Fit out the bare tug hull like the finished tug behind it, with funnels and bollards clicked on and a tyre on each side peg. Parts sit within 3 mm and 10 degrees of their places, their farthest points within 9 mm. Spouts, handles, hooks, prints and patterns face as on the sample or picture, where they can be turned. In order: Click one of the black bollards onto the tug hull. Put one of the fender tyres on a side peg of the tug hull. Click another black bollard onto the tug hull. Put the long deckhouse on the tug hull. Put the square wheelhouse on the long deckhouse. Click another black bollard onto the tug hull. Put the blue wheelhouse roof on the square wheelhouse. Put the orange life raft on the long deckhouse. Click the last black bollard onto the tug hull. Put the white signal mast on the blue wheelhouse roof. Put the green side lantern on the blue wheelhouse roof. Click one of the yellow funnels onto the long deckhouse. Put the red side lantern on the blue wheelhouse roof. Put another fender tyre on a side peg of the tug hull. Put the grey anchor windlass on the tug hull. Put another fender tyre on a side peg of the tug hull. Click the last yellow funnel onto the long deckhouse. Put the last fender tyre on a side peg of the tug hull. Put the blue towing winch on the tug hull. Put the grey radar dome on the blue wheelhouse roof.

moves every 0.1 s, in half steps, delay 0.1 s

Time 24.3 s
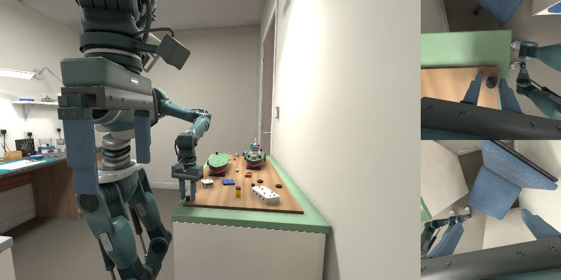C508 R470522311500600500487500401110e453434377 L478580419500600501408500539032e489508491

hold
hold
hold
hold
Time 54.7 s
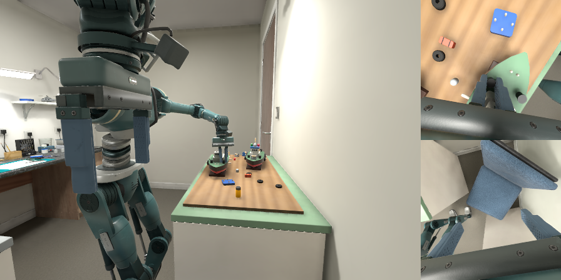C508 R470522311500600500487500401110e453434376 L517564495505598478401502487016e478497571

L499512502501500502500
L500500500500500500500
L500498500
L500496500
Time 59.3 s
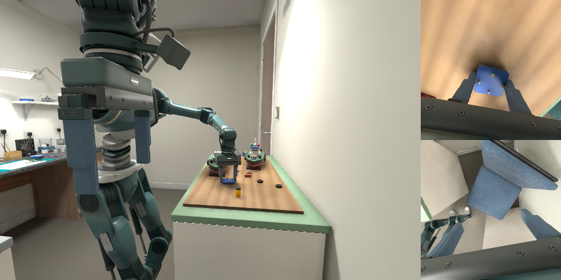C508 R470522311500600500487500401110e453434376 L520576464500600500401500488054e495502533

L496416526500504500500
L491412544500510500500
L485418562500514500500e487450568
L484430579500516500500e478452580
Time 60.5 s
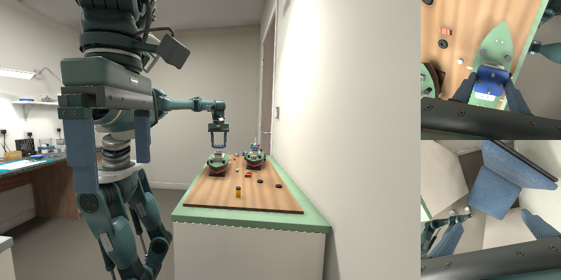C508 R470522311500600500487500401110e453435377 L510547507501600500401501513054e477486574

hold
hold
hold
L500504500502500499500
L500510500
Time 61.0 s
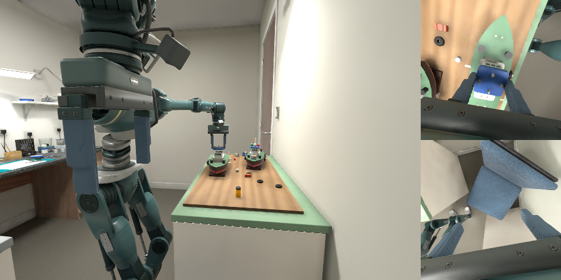C508 R470522311500600500487500401110e453435377 L510548508500600500401500514054e476487574

L499516498502500499500
L499518498
L498520501
L497522503
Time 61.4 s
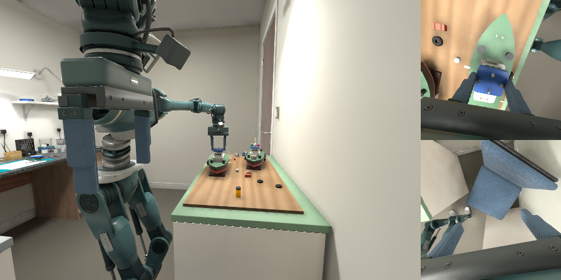C508 R470522311500600500487500401110e453435377 L510551508501600501401500514054e477488574

hold
L498516501
hold
hold
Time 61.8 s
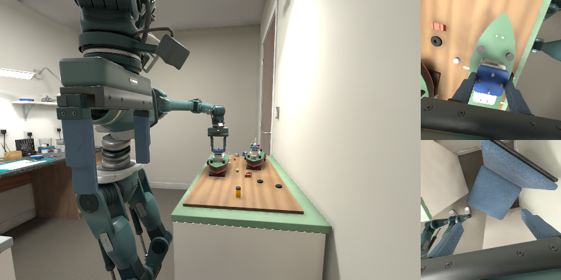C508 R470522311500600500487500401110e453435377 L510551508501600501401501514054e477488574

L498508501
L500502500500500500510
L500500500500500500507
hold
hold
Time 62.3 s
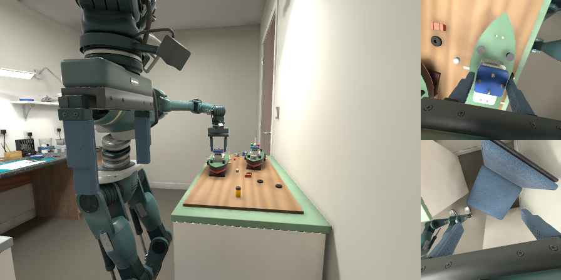C508 R470522311500600500487500401110e453435377 L510552508500600501401500514061e477489574

L500496500500500500508
L500478500
L505460497
L530456482e519476478
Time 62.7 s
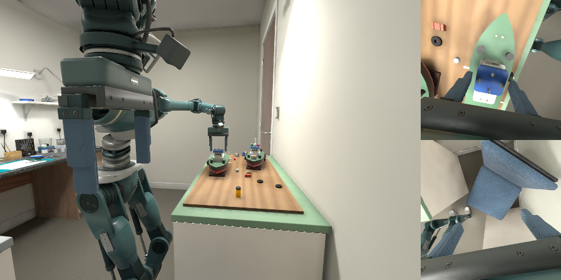C508 R470522311500600500487500401110e453435377 L510548508500600501401500514069e477487574

L559466466500498500478
L581494454
L589520447500498500500
L589540447499496498500
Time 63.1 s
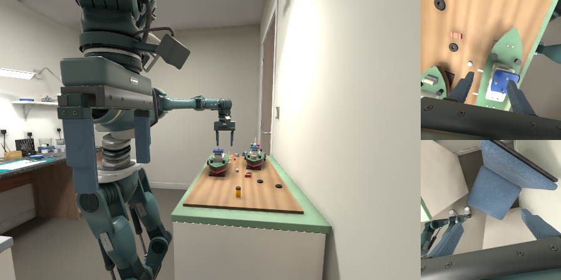C508 R470522311500600500487500401110e453434376 L523544500500600501401500513054e486486562

L586550450499496498500
L579562454499496498500
L570574459
L554586469499498498500
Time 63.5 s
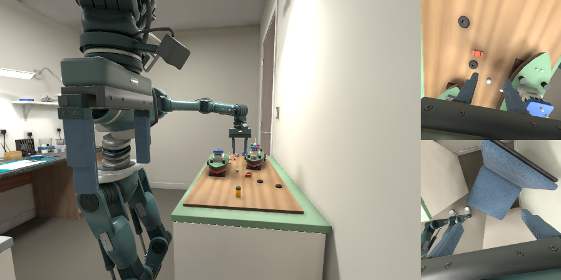C508 R470522311500600500487500401110e453434376 L540555490500600500400500510047e494492545

L536592480499498498500
L520580489
L507560496
L502534499
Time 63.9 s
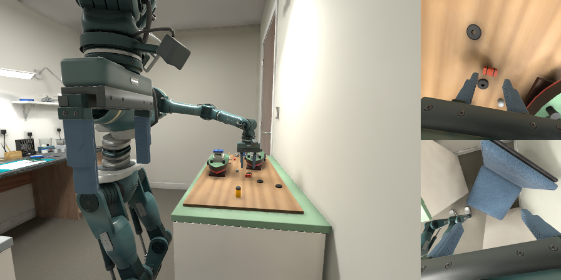C508 R470522311500600500487500401110e453434376 L547572486500600500400500509047e495501537

hold
hold
hold
L500514500
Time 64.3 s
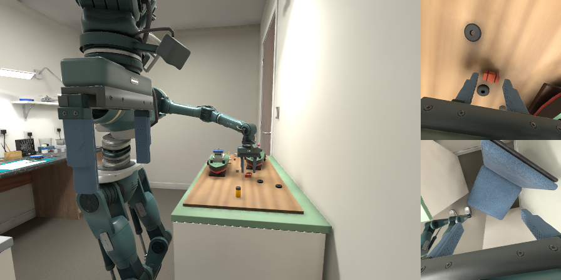C508 R470522311500600500487500401110e453434376 L547575486500600500400500509047e495501536

L500526500499498502500
L498528501
L500518500500500500500
L498510501
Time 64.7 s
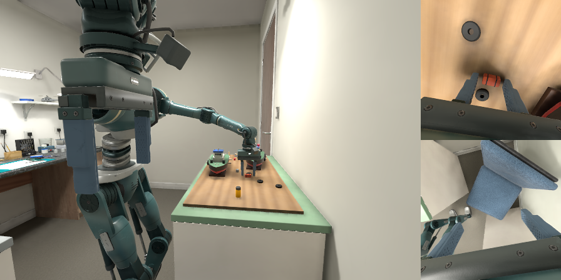C508 R470522311500600500487500401110e453434376 L547579486499600499400499508047e495504535

hold
L500500500
L502500499500500500460
L502500499500500500460
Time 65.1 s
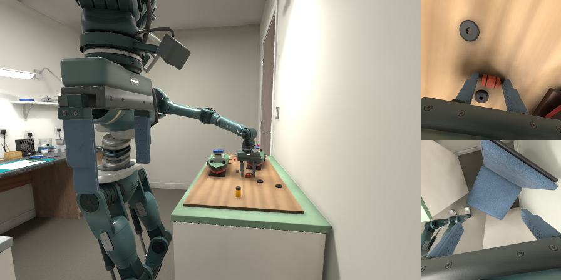C508 R470522311500600500487500401110e453434376 L547580486500600500400500508047e495504535

L500500500500500500460
L500500500500500500463
hold
hold
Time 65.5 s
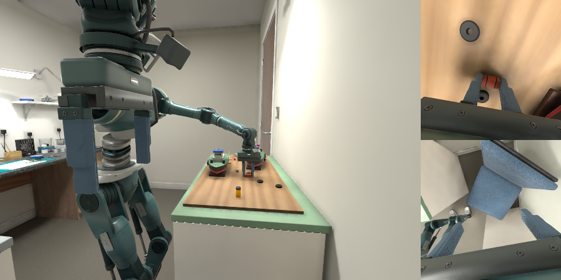C508 R470522311500600500487500401110e453434376 L547580486500600500400500508032e495504535

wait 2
L498478501
L497454503
L494426508
L486412516
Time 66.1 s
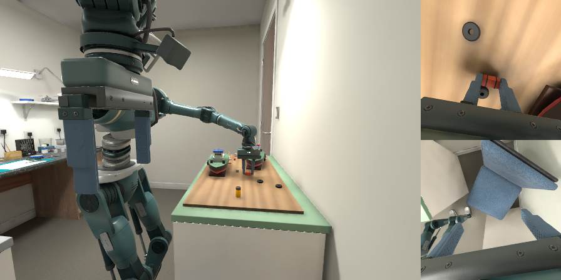C508 R470522311500600500487500401110e453434376 L547574486500600500400500508032e495500538

L475404529500502500500
L462410545e483444569
L452424560501502502500e472452580
L442438569501502502500
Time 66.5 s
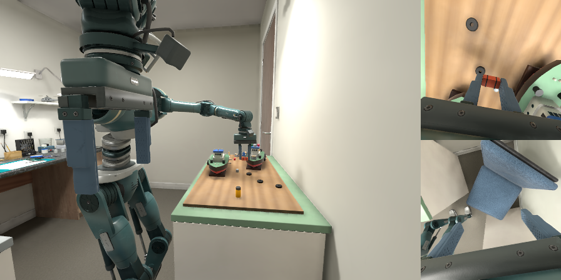C508 R470522311500600500487500401110e453435377 L541554494501600500400501510032e491489553

L436454577501504502500
L430466581
L427478585501502502500
L429490585501502502500
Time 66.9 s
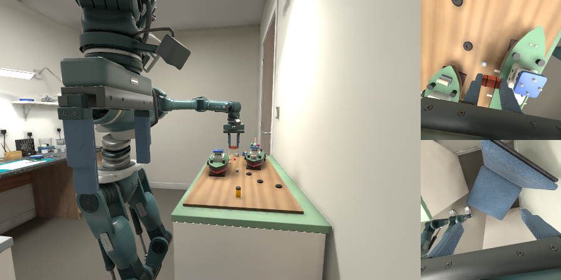C508 R470522311500600500487500401110e453435376 L527545510501600500401501512032e479485571

L434512580499504502500
L442534569
L462548543
L482548519
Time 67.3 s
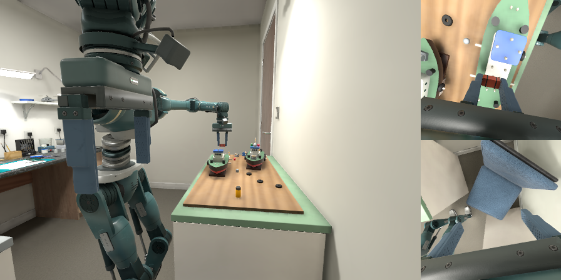C508 R470522311500600500487500401110e453435376 L514549525500600499401500514032e466488584

L495532503
hold
hold
hold
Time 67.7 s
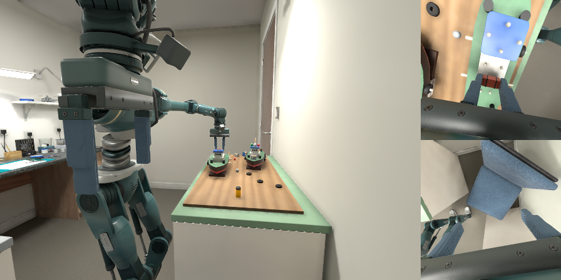C508 R470522311500600500487500401110e453434377 L513554526500600500401500514032e466489584

L502504499
L502510501
L501516502
L500518500
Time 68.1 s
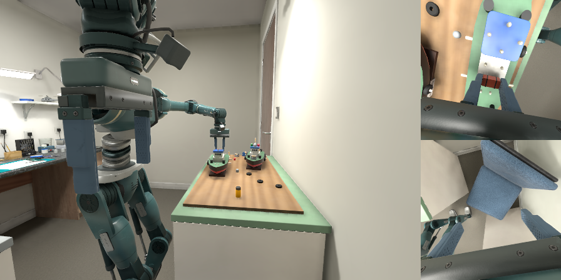C508 R470522311500600500487500401110e453434377 L513555527500600500401500514032e466490584

L498520501
L496520501
L496518501
hold
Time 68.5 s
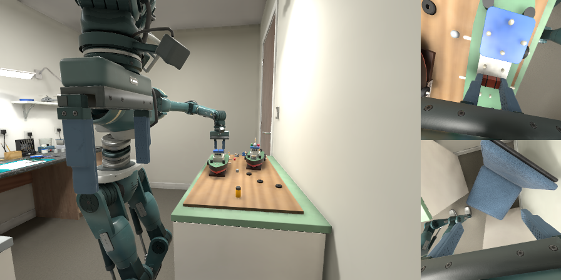C508 R470522311500600500487500401110e453434377 L513558527500600500401500514032e466490584

hold
L498508501500500500500
L500502500500500500510
L500500500500500500507
hold
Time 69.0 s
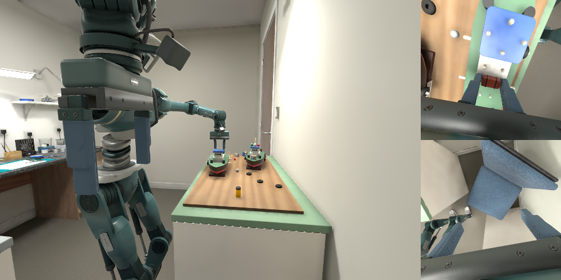C508 R470522311500600500487500401110e453435377 L513558527500600500401500514039e466490584

hold
L500496500500500500508
L501478504
L501462512
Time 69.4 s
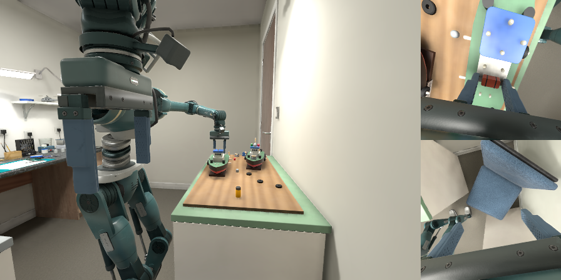C508 R470522311500600500487500401110e453435377 L513556527500600500401500514047e465490584

L504470545
L507488581500500500485e451488534
L509510603
L510522607
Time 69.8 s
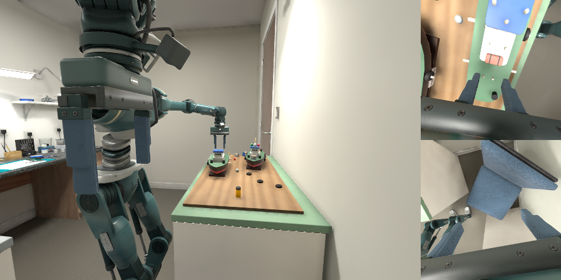C508 R470522311500600500487500401110e453434376 L514552538500600499401500513037e460488588

L508530608
L508530608
L508532608
L510530607
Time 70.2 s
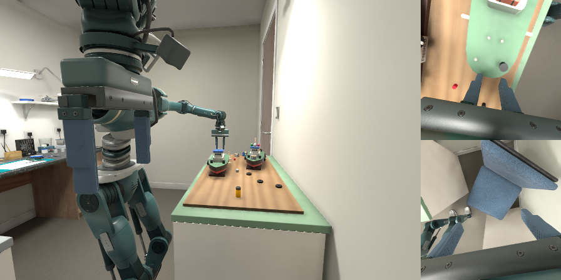C508 R470522311500600500487500401110e453434376 L516558561500600499401500514032e450489593

L510530607
L507532606
L508538599502502499500
L508542591
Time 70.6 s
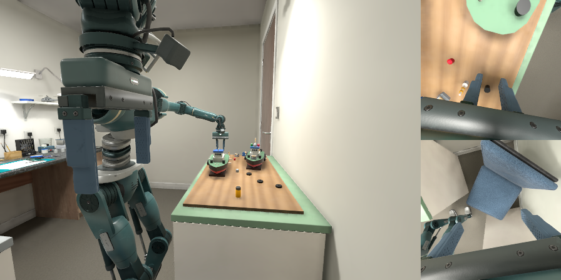C508 R470522311500600500487500401110e453434376 L518566586500600499401500514032e446490594

L504544563
L503542536
L502526514
hold
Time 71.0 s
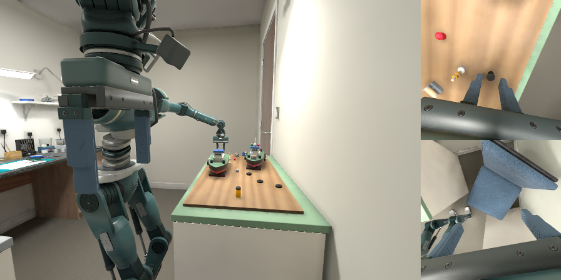C508 R470522311500600500487500401110e453434376 L518574596500600499401500514032e448492593

hold
L500500500
L500502500
L499514498
L499526496
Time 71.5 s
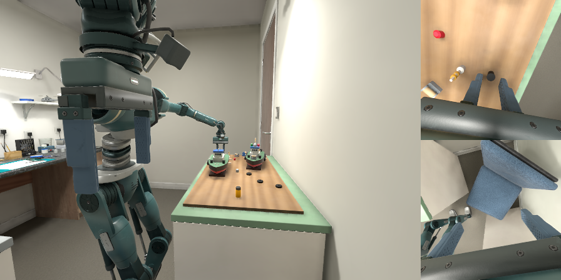C508 R470522311500600500487500401110e453434376 L518575595500600500401500514032e449493593

L499528498e509500496
L500520500
L502510501
hold
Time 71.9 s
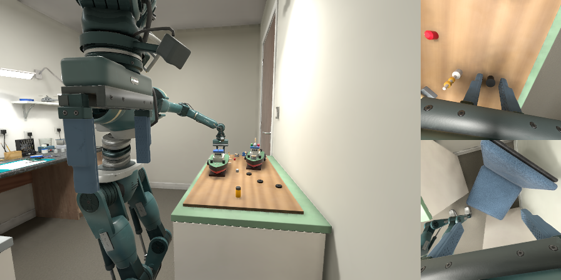C508 R470522311500600500487500401110e453434376 L518580595500600500401500514032e451493592

hold
L500500500500500500468
hold
hold
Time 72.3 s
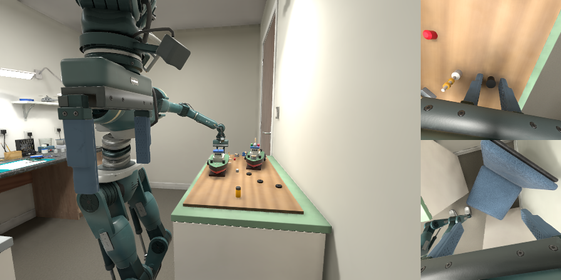C508 R470522311500600500487500401110e453434376 L518580595500600500401500514022e451493592

hold
hold
hold
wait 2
L500482492
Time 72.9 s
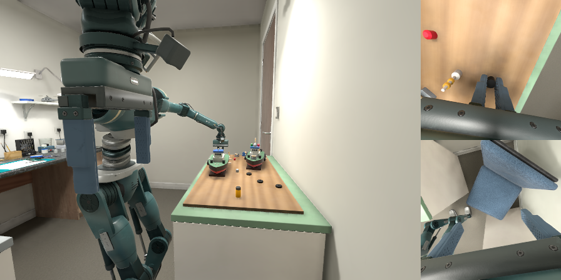C508 R470522311500600500487500401110e453434376 L518580595500600500401500514016e451493592

L503464481
L507454455
L510454427
L511452410
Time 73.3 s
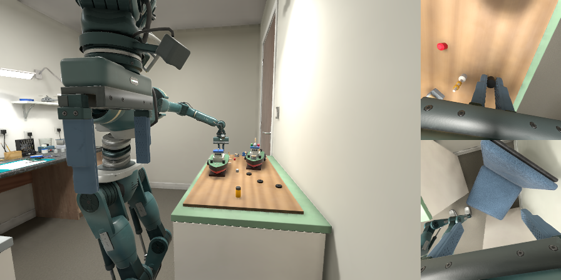C508 R470522311500600500487500401110e453434376 L520571586500600500401500514016e449491593

L512454404
L511454402
L511456402
L514460403e535490484
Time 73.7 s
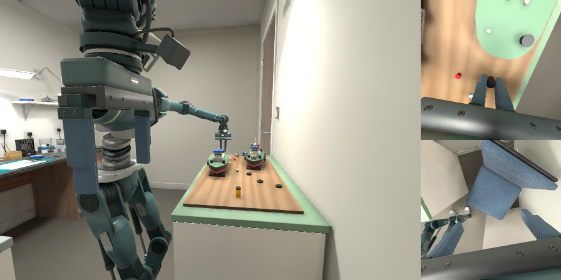C508 R470522311500600500487500401110e453434376 L522562566500600500401500514016e453490591

L511472410e539488482
L507494432
L505516455
L501518479
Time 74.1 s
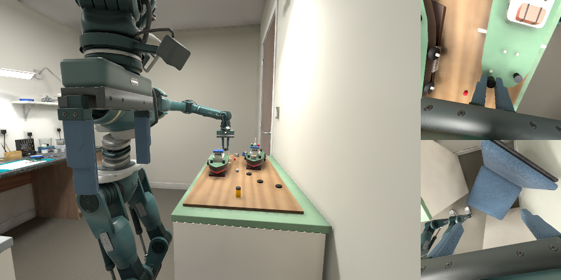C508 R470522311500600500487500401110e453434376 L524559552500600500401500514016e459489588

L500508494
hold
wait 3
L501500502
hold
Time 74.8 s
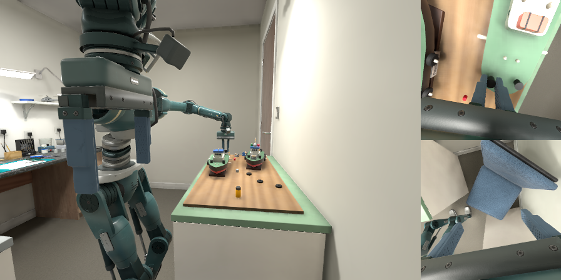C508 R470522311500600500487500401110e453434376 L524561550500600500401500514016e461489587

L501500502
hold
hold
L500504500
L501510502
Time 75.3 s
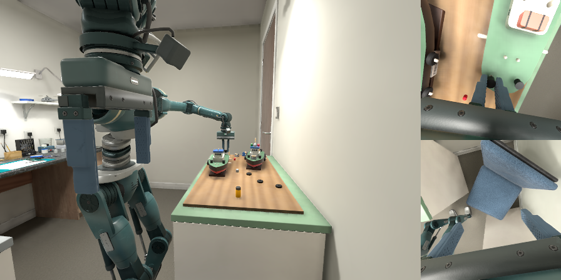C508 R470522311500600500487500401110e453434376 L524561550500600500401500514016e461490587

L501514502
L498514501
L498516501
L498520501
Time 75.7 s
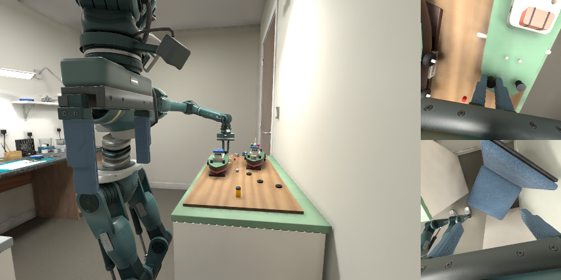C508 R470522311500600500487500401110e453434376 L524563551500600500401500514016e461490587

L496520501
L494526502
hold
L495526503
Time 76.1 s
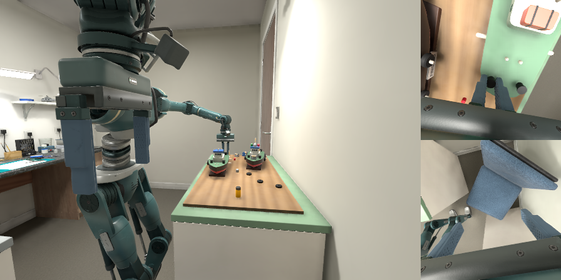C508 R470522310500600500487500401110e453434376 L524564551502600500401502514016e461491587

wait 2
L497512503501500502500
L499500502500500500500
L501496502
hold
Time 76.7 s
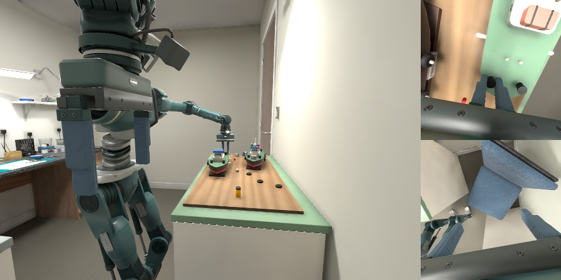C508 R470522311500600500487500401110e453434376 L524564551502600500401502515016e460491587

hold
hold
L501496502500500500510
L501496502500500500507
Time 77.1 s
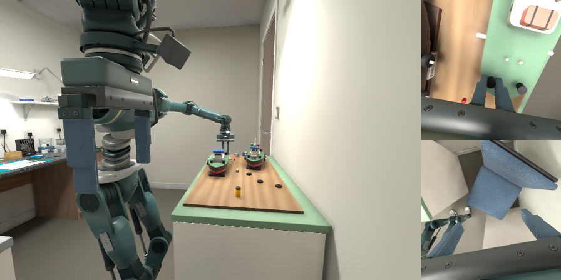C508 R470522311500600500487500401110e453434377 L524564551501600500401501514019e460491587

hold
hold
L500498500500500500508
L501482502
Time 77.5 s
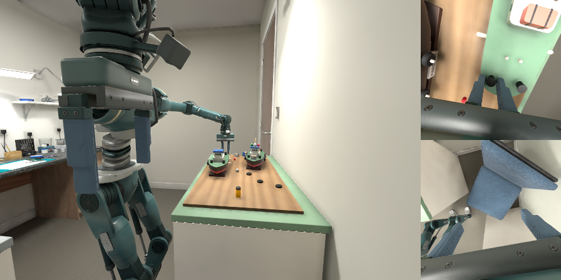C508 R470522311500600500487500401110e453434377 L524564551501600500401501514029e460490587

L503468512
L511472541
L517484572
L520496592
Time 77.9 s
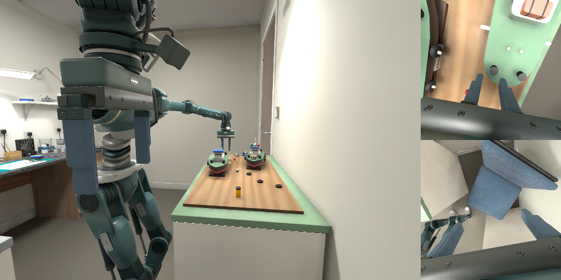C508 R470522311500600500487500401110e453434376 L526558559502600499401502514031e458489589

L522502598
L522504600
L522506600501498502500
L521512594
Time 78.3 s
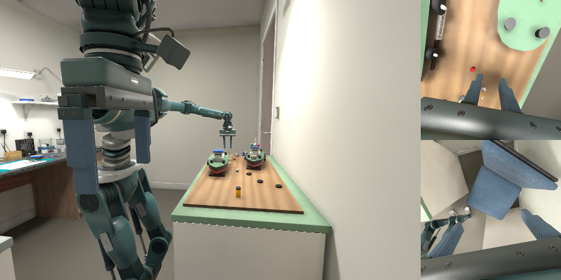C508 R470522311500600500487500401110e453434376 L530559580501600499401501514031e457490589

L518518584
L513528559
L509532533
L504522514
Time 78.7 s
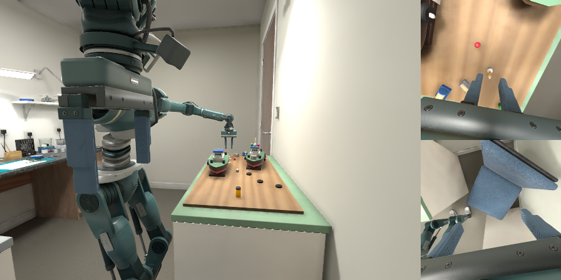C508 R470522311500600500487500401110e453434376 L533564593500600498401500514031e460492587

L501508504
L500502500502500499500
L500500500e500492500
hold
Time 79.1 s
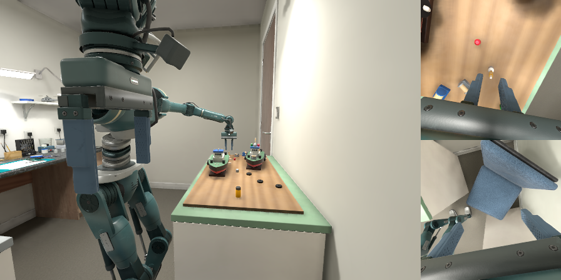C508 R470522311500600500487500401110e453434376 L533566593500600499401501514031e461492587

hold
hold
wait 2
L498522501
L498544499
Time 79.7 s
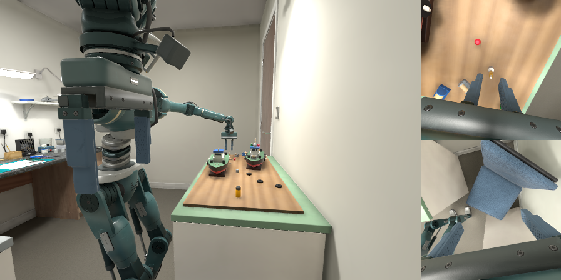C508 R470522311500600500487500401110e453434376 L533566593501600499401501514031e461492587

L499558498
L500556500
L500546500
L500530500
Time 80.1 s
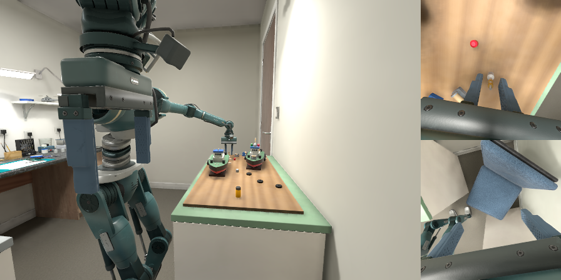C508 R470522311500600500487500401110e453434376 L533577593500600499401500514031e463496585

L500514500
hold
L500500500
L500500500500502500469
